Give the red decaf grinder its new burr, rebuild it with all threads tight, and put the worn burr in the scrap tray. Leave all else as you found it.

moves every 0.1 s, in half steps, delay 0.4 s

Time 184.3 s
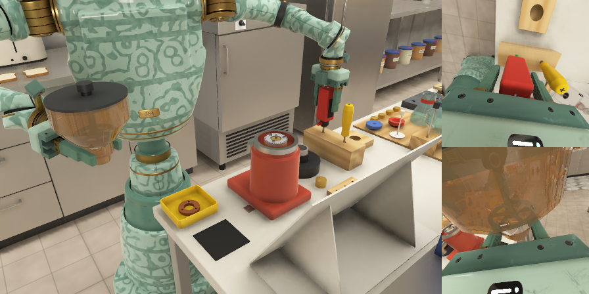C530 R449574379586518453452500412052e336537419 L581611506500600500553500415063e551547571

L496402502e504466505
L497406497501496502500e511460500
L495440476501476502500e524462486
L490482454501452502487e533468469
L486528441501440502500e540484460
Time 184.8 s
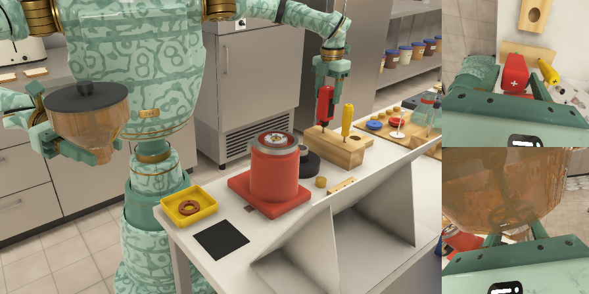C530 R449574379586518453452500412052e336537419 L581602507500600500553500415063e551543572

L484560435501434502500e543494452
L484572435499432503500e544492443
L482572436499434503500e543492437
Re500500500 L484572435498434501500e540496429
L483574433498434501500e538496419
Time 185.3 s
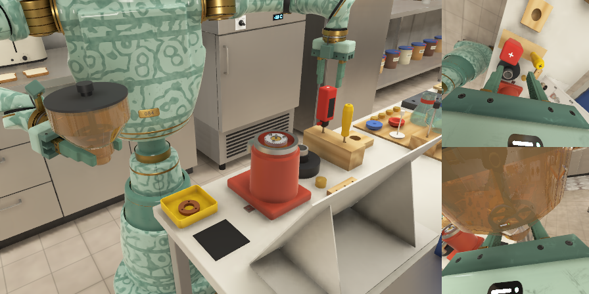C530 R449574379586518453452500412052e336537419 L579591498500600500576500435050e557535566

L483574433498432501500e536494414
L484574435500432500500
L484574435498434501500
L484574435498434501500
L484574435498432501500
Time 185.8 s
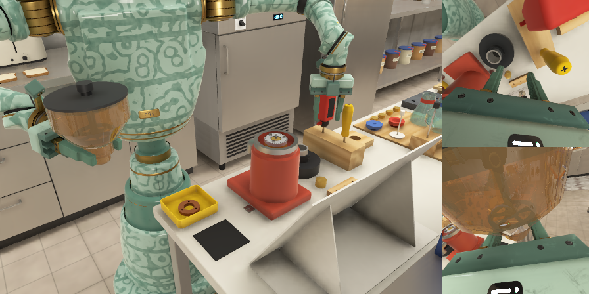C530 R449574379586518453452500412052e336537419 L575612479499600501600501494050e569533547

L484568440498438501500
L489542463498462501500
L497512488
hold
hold
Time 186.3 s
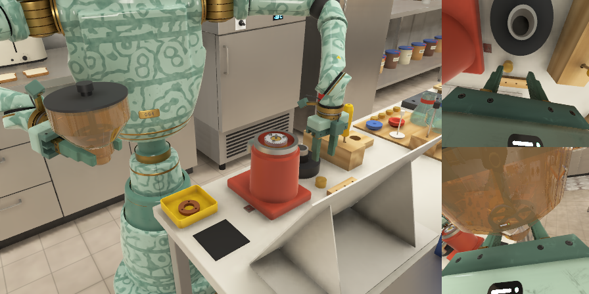C530 R449574379586518453452500412052e336537419 L570633461500600501583500556050e575535518

hold
hold
hold
hold
L500516500
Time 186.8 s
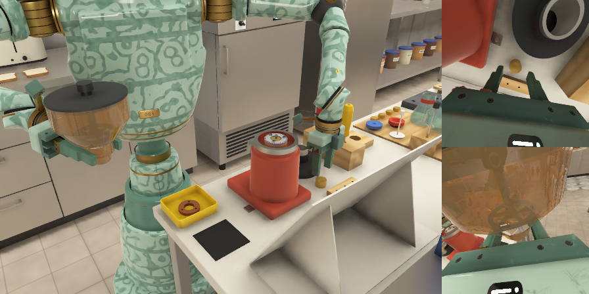C530 R449574379586518453452500412052e336537419 L569639457500600500573501569050e575536511

L497532499
L497536499
L500530500
L501518502
hold
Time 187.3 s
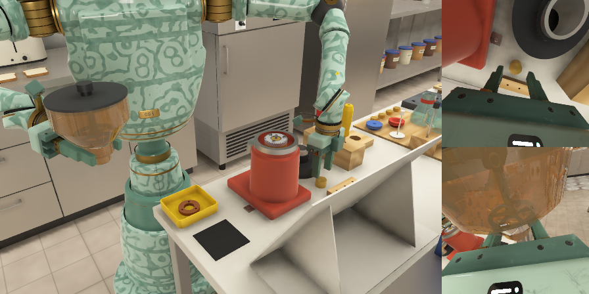C530 R449574379586518453452500412052e336537419 L569641457500600500573501568050e575537510

hold
L501498502500500500460
L500498500500500500460
L500498500500500500460
L500498500500500500490
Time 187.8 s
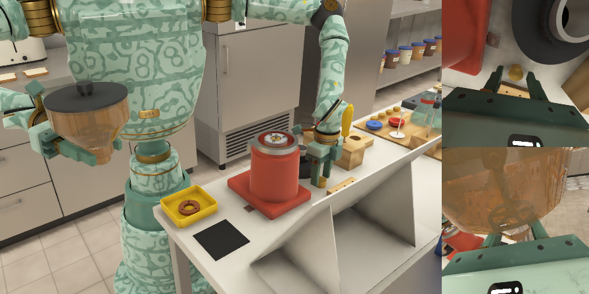C530 R449574379586518453452500412052e336537419 L569647457500600500573500568050e574540507

L501498502500500500490
L498498501500500500490
hold
hold
hold
L501498502
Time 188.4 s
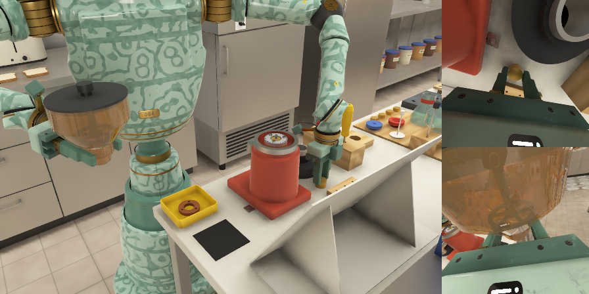C530 R449574379586518453452500412052e336537419 L569647457500600500573500568031e574540507

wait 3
L501454502500484500500
L501408502500468500500
L499390503500462500500
L499390503501462502500
L499392503503462501500
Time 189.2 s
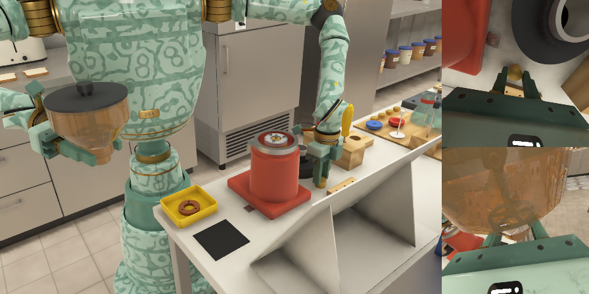C530 R449574379586518453452500412052e336537419 L569647457500600500573500568031e574540507

L498394501503462501500
L486396497500458500500
L468402491500454500500
L442424481503452501500
L421448470503452501500e506478456
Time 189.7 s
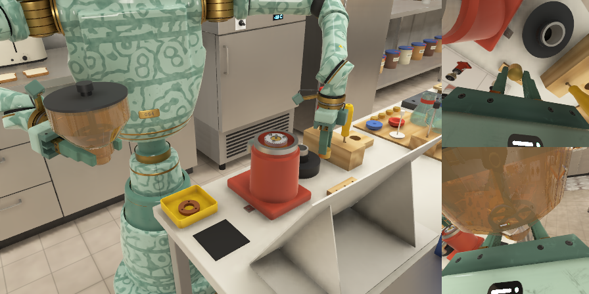C530 R449574379586518453452500412052e336537419 L569619457500600500546500589031e575532521

L407470465501456502500e502476436
L403488464501460502500
L406496466500464500500
L411498468498468501500e488470418
L437498478499478503500e488464440
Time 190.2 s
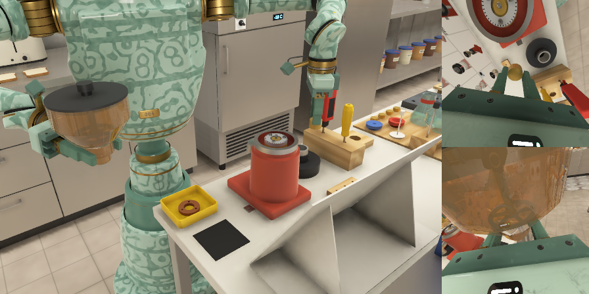C530 R449574379586518453452500412052e336537419 L557597452500600500504500600031e575528520

Le495480476
L496498502498498501500
hold
L500498500500500500500
L500498500
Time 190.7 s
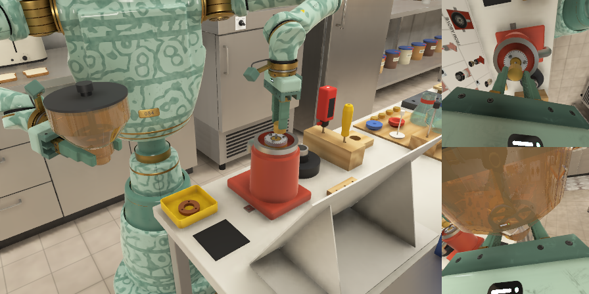C530 R449574379586518453452500412052e336537420 L534596443500600500473500596031e573520500

hold
hold
hold
hold
L496504502
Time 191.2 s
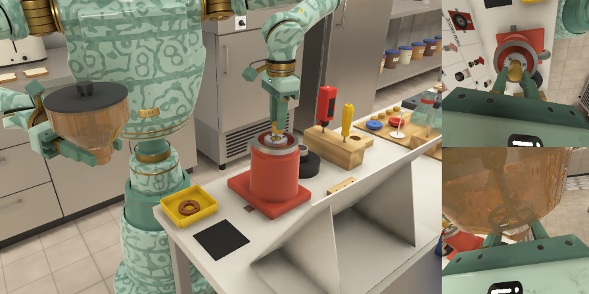C530 R449574379586518453452500412052e336537419 L534596443500600500472500596031e573520500

L496508500
L496508500
L498508501
L498508501
L499506503
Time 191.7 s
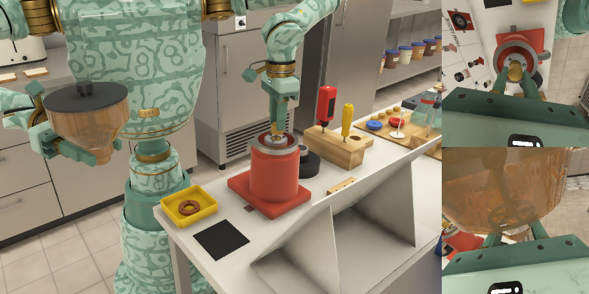C530 R449574379586518453452500412052e336537420 L533596443500600500472500596031e573520500

L501502502
hold
hold
L499504503
L499508503
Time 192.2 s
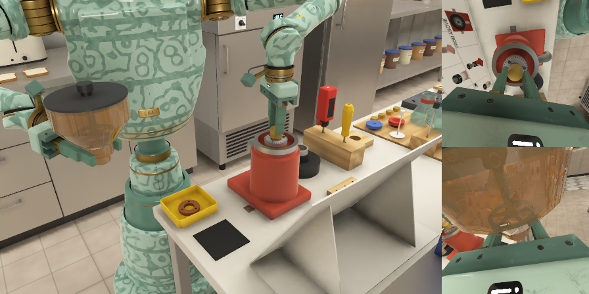C530 R449574379586518453452500412052e336537420 L533599443500600500472500596031e573521498

L501506502
hold
hold
L501506502500546500500e498502496
L501506502500592500500
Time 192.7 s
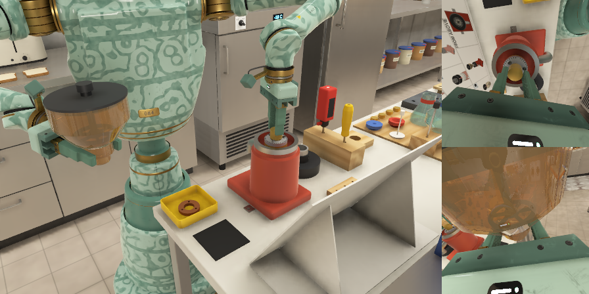C530 R449574379586518453452500412052e336537420 L533599442500600499472500596031e573521498

L501506502499606498500
L501506502499608498500
L500506500499610498500
L500506500499610498500
L500506500499608498500e498506496
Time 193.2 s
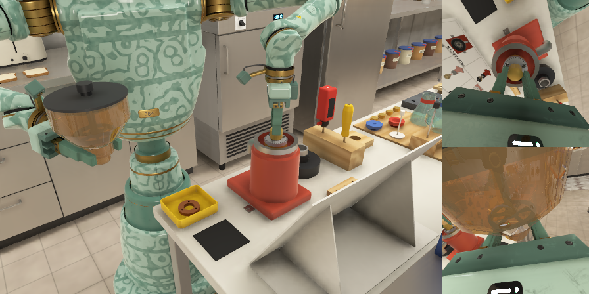C530 R449574379586518453452500412052e336537419 L533599443499600500516500599031e573522499

L499506498499608498500
L497506499499608498500
L497506499499608498500
L497506499499610498500
L497506499500610500500
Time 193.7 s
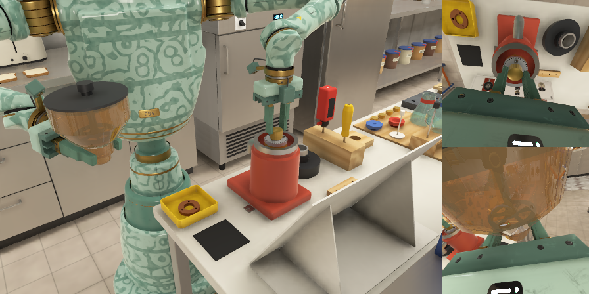C530 R449574379586518453452500412052e336537419 L533599443500600500593500537031e573524499

L496506500500610500500
L496506500499610498500e498508494
L496506500499608498500
L494506500500608500500
L494506500498610501500
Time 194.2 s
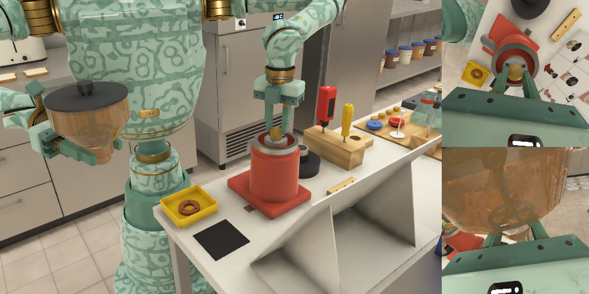C530 R449574379586518453452500412052e336537419 L534599443500600500579500439031e574527500

L494506500498610501500e501504502
L494506502500608500500
L493506503500608500500
L493506503500610500500
L493506505500610500500
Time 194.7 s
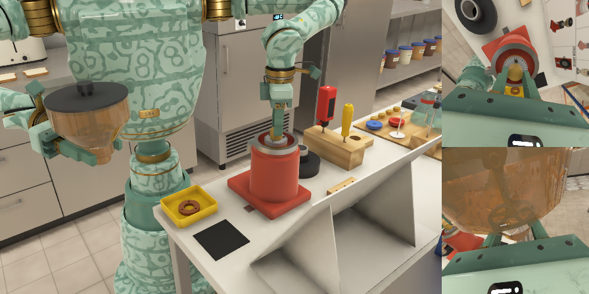C530 R449574379586518453452500412052e336537419 L534600443500600500487500401031e574529500

L495506504500610500500
L495506504500610500500
L496506506502608499500e500504500
L496506506502608499500
L498506505502610499500
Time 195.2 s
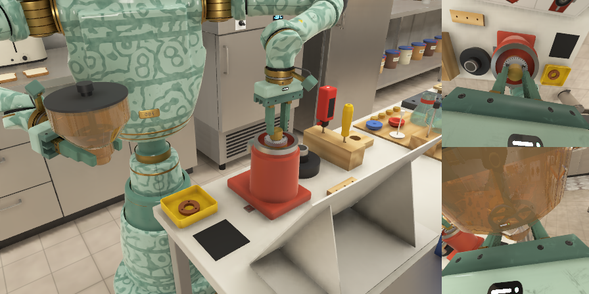C530 R449574379586518453452500412052e336537419 L534600442501600499408500460031e574530500

L498506505500604500500
L498506505500570500500
L498506505499538498500
L500506504500524500500
L500506504502520499500
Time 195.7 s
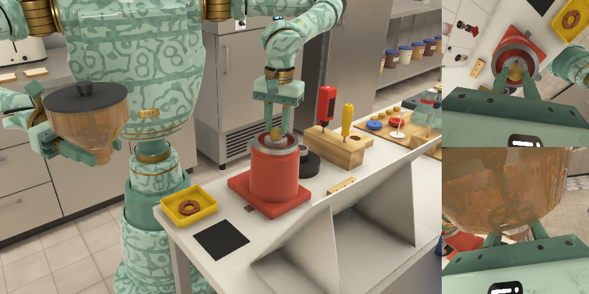C530 R449574379586518453452500412052e336537419 L533600442500600500419500559031e574532501

L500506504502520499500
L500506504500520500500
L500506504500520500500
L494506502500522500500e497524499
L494506502500520500500e494562507
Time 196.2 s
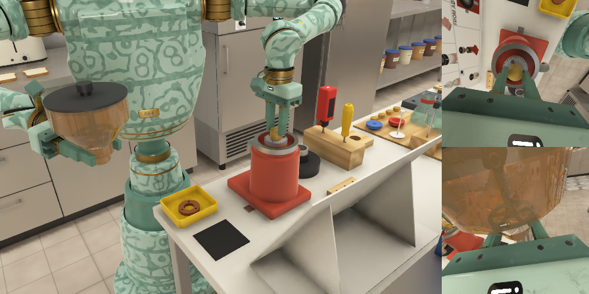C530 R449574379586518453452500412052e336537419 L533600442500600500443500582031e574533501

L494504500501520502500e486594508
L496504502501522502500e479604511
L496506502499526503500e466616512
L497506503498532501500e456616508
L499506503498534501500e452600505
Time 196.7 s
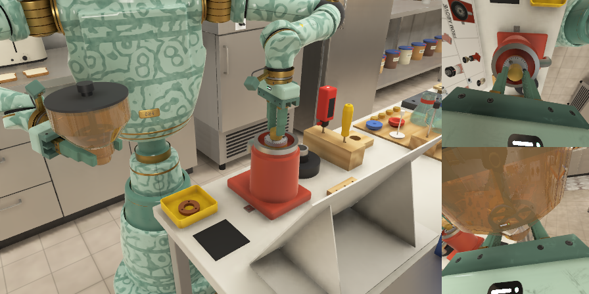C530 R450574379586518453452500412052e336537419 L533600442501600500460500591031e573540502

L499506503498536501500e455580501
L499506503498538501500
L499506503498534501500
L499506503498520501500
hold
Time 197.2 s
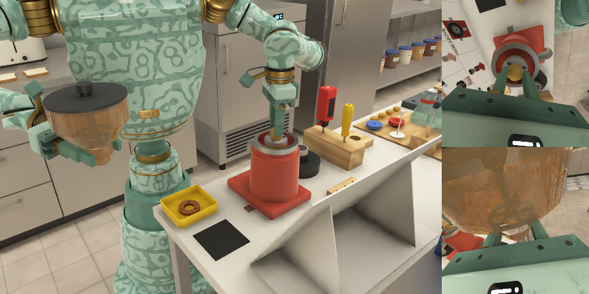C530 R449574379586518453452500412052e336537419 L533600443500600501487499599031e564567503

hold
L499506503500500500513
L499508503
hold
hold
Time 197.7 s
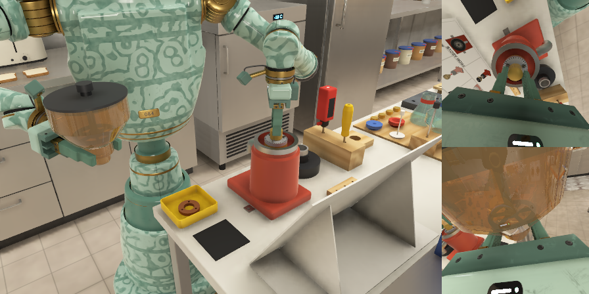C530 R449574379586518453452500412052e336537419 L533600443500600500506500600030e559575502

hold
L500498500500472500500
L500498500501426502500
L501498502501398502500
L499498503501392502500
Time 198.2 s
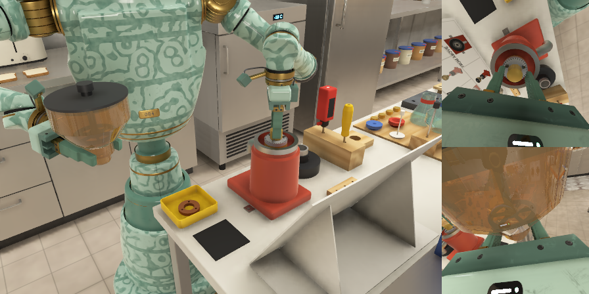C530 R449574379586518453452500412052e336537419 L533601443500600500506500600043e559576503

L498498501501392502500e526460505
L500500500501392502500
L500500500501394502500
L500498500501394502500
L500498500501392502500e509480501
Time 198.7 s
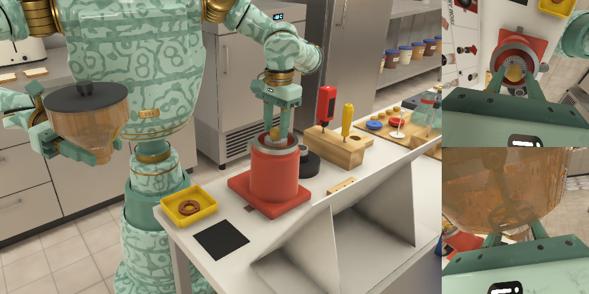C530 R449574379586518453452500412052e336537419 L533601443500600500434500575043e563570503

L498498501501392502500
L498498501501392502500
L501498502501392502500
L499500503501392502500e507486501
L498500501501392502500
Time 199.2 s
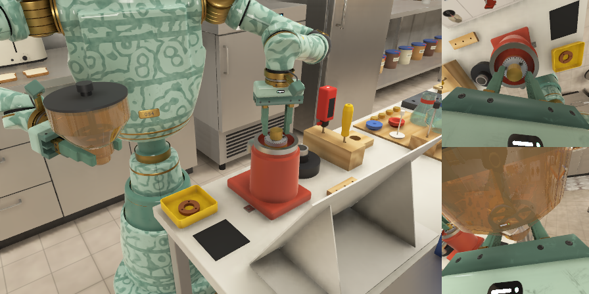C530 R449574379586518453452500412052e336537419 L533601443500600500402500480043e567561504

L500498500501392502500
L500498500501392502500
L499500503501392502500
L499498503502392504500
L500498500502392504500e502492499
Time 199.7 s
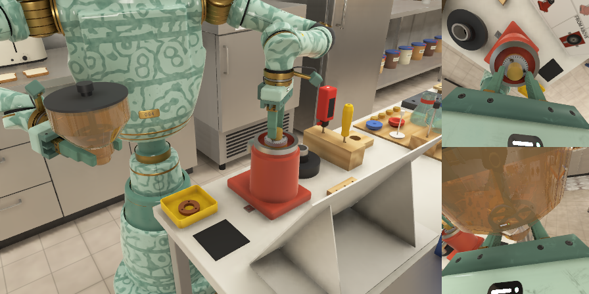C530 R449574379586518453452500412052e336537419 L533601442500600500468500405043e570556504

L500500500503392501500
L500500500503392501500
L500498500501392502500
L499498503501392502500
L499498503501392502500
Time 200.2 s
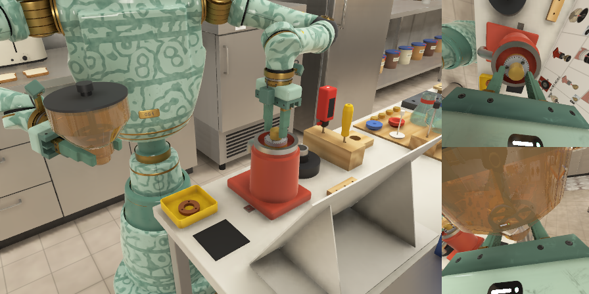C530 R449574379586518453452500412052e336537419 L533601443500600500566500424043e571551503

L500500500501392502500
L500500500501392502500
L498498501501392502500
L498498501501392502500
L498498501501392502500e500498500
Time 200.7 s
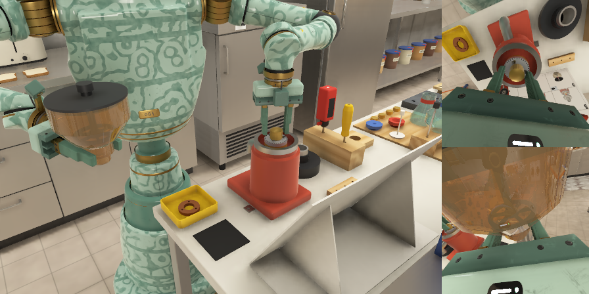C530 R449574379586518453452500412052e336537419 L533601442500600500598500519043e572548503

L501500502501392502500
L501500502501416502500
L500498500501454502500
L500498500500476500500
L498500501500484500500
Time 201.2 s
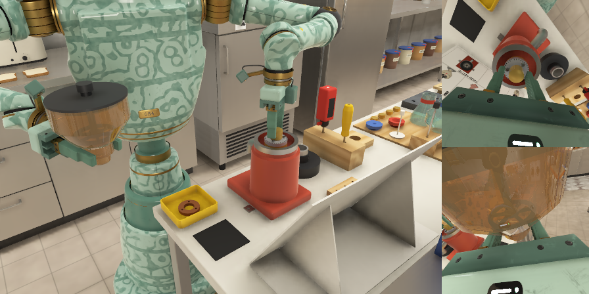C530 R449574379586518453452500412052e336537419 L533601442500600500533500594043e572546502

L499500503500486500500
L501498502500484500500
L498498501500484500500
L496500500500486500500e505466491
L498500501500484500500e508432488
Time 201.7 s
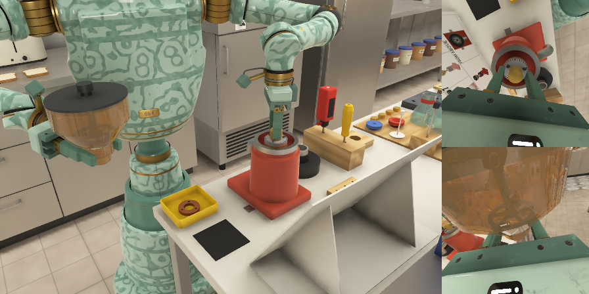C530 R449574379586518453452500412052e336537419 L533601442500600500496500600043e572545502

L498498501500484500500e504418483
L499498503500484500500e499408481
L499500503501484502500e491404473
L503498503501484502500e480400473
L510496502501486497500e484424483
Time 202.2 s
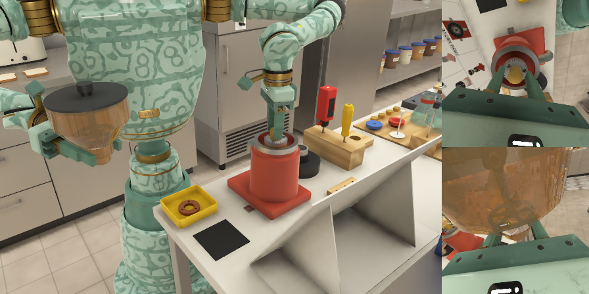C530 R449574379586518453452500412052e336537419 L532601442500600500480500598043e573537501

L508496503501492497460e490462491
L503498503500498500460
L501500502500500500465
hold
hold
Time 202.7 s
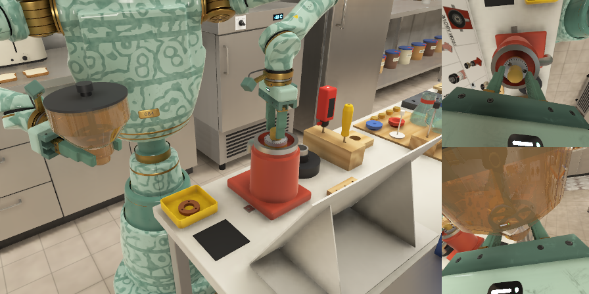C530 R449574379586518453452500412052e336537419 L533601442500600500467500594043e570513495

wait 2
L501500502500508500500
L501500502500546500500e512534514
L501500502500588500500e517560519
L501500502499606498500
L500500500499608498500
L500500500497608499500
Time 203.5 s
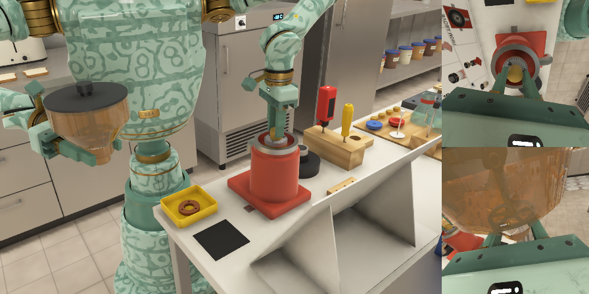C530 R449574379586518453452500412052e336537419 L533601442500600500469500595031e570512494

L499500498497608499500
L499500498499608498500
L499500498500608500500
L498500496499608498500
L498500496497608499500
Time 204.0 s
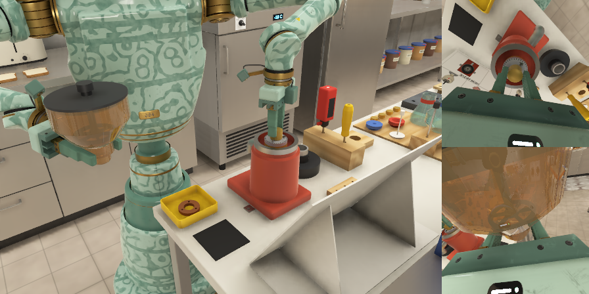C530 R449574379586518453452500412052e336537419 L533601443500600500559500581031e573521498

L497500497497608499500
L497500497497608499500e501502502
L494500496497608499500
L494500496497608499500
L495500498497608499500
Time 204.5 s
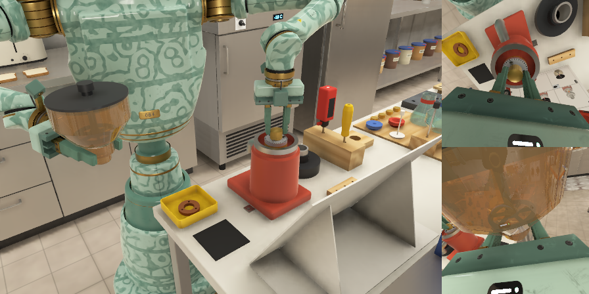C530 R450574379586518453452500412052e336538419 L533601443500600501600500490031e573525499

L493500499498608501500
L493500499498608501500
L491500499498608501500
L492500501498608501500e501502502
L492500501498608501500
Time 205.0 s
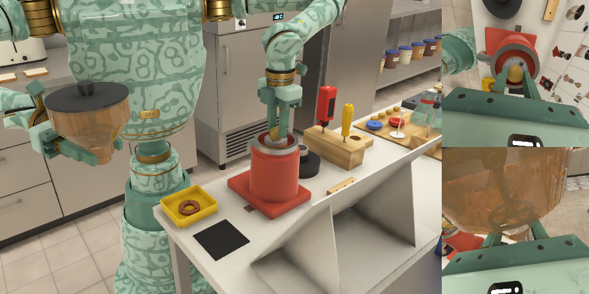C530 R450574379586518453452500412052e336537419 L534601443500600500542500409031e573526499

L492500501498608501500
L493500503498608501500
L493500503500608500500
L493500505500608500500
L495500504500608500500
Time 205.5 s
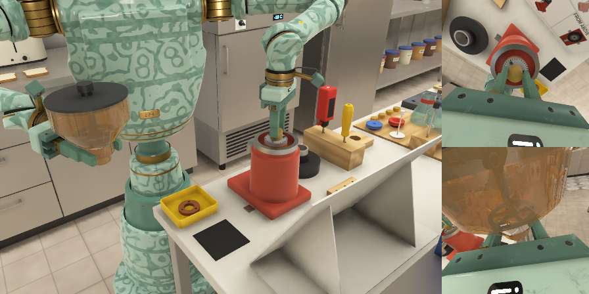C530 R449574379586518453452500412052e336537419 L534601442500600500443500418031e574528499

L495500504500608500500e501500502
L495500504499608498500
L497500503499602498500
L498500505499570498500
L498500505500536500500
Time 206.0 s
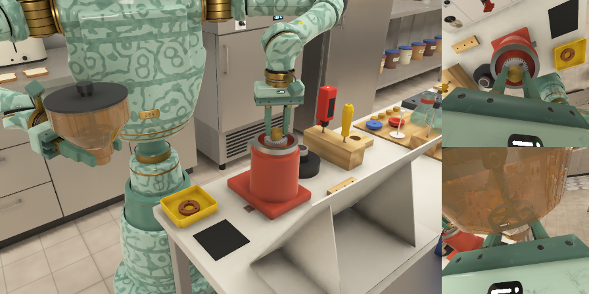C530 R449574379586518453452500412052e336537419 L533601442500600500400500507031e574531500

L499500503500520500500
L499500503500516500500
L499500503500516500500
L499500503500516500500
L499500503499518498500
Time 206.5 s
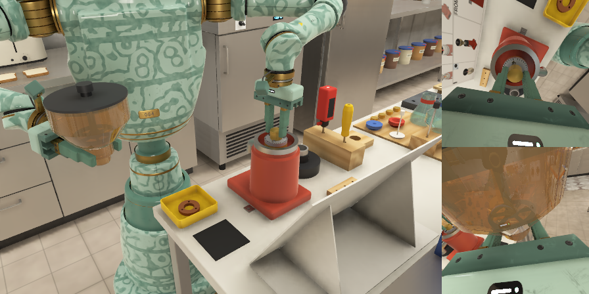C530 R449575379586518453452500412052e336537419 L533601442500600500432500573031e574532501

L499500503499518498500
L499500503500518500500
L499500503500518500500e500522506
L494500500500518500500e496556506
L494500502500518500500e491580510
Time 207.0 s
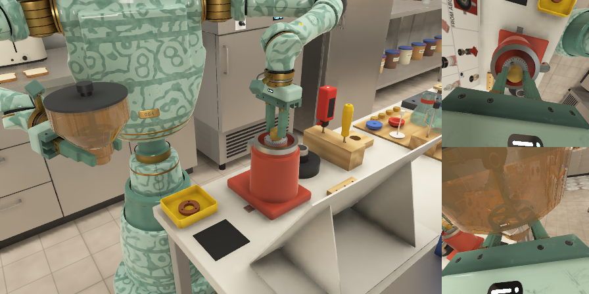C530 R449574379586518453452500412052e336537419 L533601442500600500445500584031e574532500

L494498500498520501500e481600512
L496498502498520501500e470610512
L498500501497520503500e465600510
L498500501496522502500e466580506
L498500501498524501500e468566500
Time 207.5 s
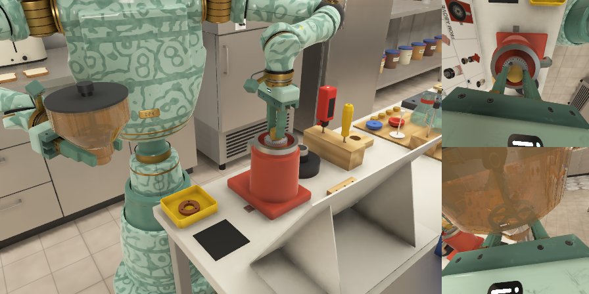C530 R450574379586518453452500412052e336537419 L533601442501600501461500592031e573543502

L498500501498524501500e469556498
L498502501498524501500e471548499
L500502500497524499500e473540498
L500502500497522499500
L500502500498514501500
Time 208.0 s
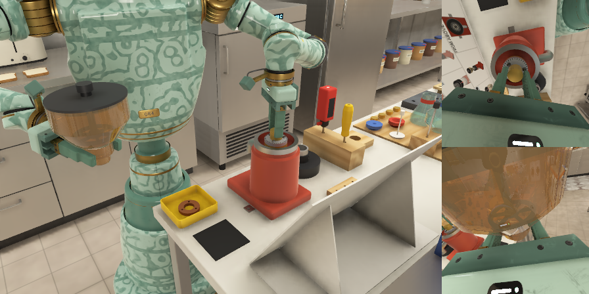C530 R449574379586518453452500412052e336537419 L533601443500600501481499598031e565566503

L500502500498506501500
hold
hold
L500502500497500499512
hold
